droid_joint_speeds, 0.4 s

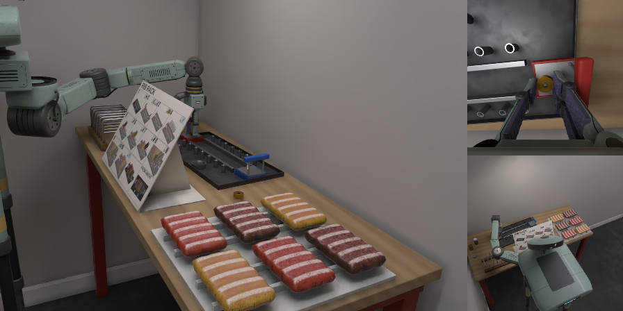R joints -60 95 81 80 86 100 159, 779 201 39, 0 0 -100, -1 100 0, 27. Torso joints 611. Base. Camera 220 -1286 505, 42 84 -34, 90 -43 5

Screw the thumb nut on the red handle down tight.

[0.00, 0.00, 0.00, 0.00, 0.00, 0.00, -0.09, 0.65, 0.000, 0.000, 0.000, 0.000]
